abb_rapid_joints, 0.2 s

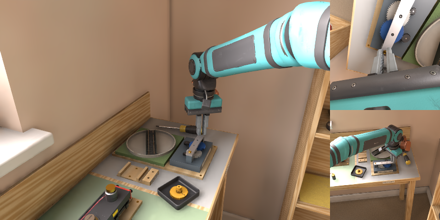R joints 50 11 100 0 69 8, 504 -524 74, 0 0 -100, 85 53 0, 8. Camera 338 214 494, 34 -84 -42, -93 -37 -1
MoveAbsJ [49.8,10.7,100.2,0.1,68.9,7.9], vmax, fine, tool0;
g_MoveTo 8.0;

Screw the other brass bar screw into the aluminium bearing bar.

MoveAbsJ [49.9,10.7,100.1,0.1,69.0,36.4], vmax, fine, tool0;
g_MoveTo 0.1;
